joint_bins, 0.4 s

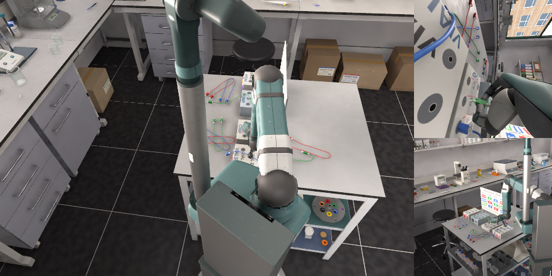R joints -40 63 117 -61 -56, 491 337 78, 73 -4 -68, 15 98 10, 2, tips 19 34 107, 18 56 108, 7 45 62. Torso joints 822. Base. Camera -366 -159 1173, 46 45 -76, 66 -75 -5

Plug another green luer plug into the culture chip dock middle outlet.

128 130 127 127 126 0 128 128 128 128 128 128 128 128 128 128 128 128 128
